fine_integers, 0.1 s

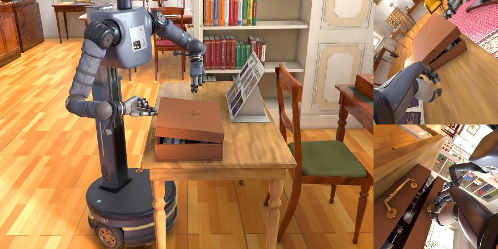R 377 -281 146, 85 48 -19, -49 87 0, 8, tips 15 35 124, 25 63 126, 7 51 125, -10 43 56, -22 42 51. L 376 96 142, 0 0 -100, -53 85 0, 16, tips 15 -32 124, 24 -62 125, 6 -62 125, -10 -40 66, -21 -39 59. Base. Camera 1265 -1569 742, -45 80 -39, 88 48 -2
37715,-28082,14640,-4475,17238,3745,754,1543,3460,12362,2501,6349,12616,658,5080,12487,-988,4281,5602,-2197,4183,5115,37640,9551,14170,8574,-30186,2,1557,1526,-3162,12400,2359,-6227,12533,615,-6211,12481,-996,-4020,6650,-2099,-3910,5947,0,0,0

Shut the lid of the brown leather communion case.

37641,-28121,14154,-4494,17121,3803,0,1788,4851,11913,2146,4584,11989,661,5072,12488,-1003,4230,5646,-2159,4164,5136,37622,9552,14171,8576,-30189,-3,1556,1537,-3134,12407,2407,-6208,12533,620,-6268,12485,-1002,-4023,6668,-2064,-3912,5945,0,0,-1
